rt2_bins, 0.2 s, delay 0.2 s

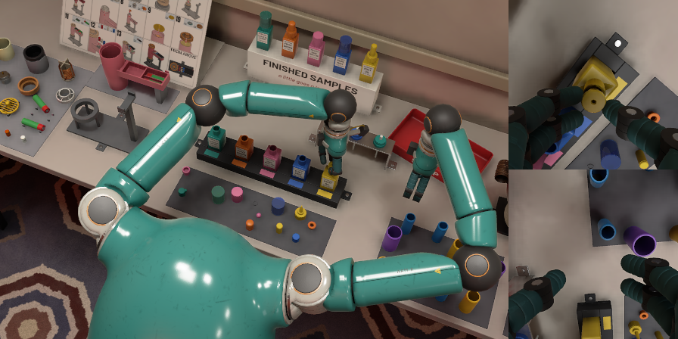R 456 -383 179, -1 1 -100, -100 6 1, 47, tips 0 -33 145, 12 31 147, -12 31 147. L 478 -173 115, 2 -1 -100, -84 -55 -1, 15, tips 0 17 145, 12 -17 146, -12 -16 146. Base. Camera -477 -301 1520, 52 18 -84, 35 -94 2

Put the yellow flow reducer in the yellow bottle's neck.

0 128 128 128 128 128 128 159 128 128 128 128 128 128 128 128 128 128 128 125 128 128 128 226 128 128 128 128 128 128 128 128 128 128 128 128
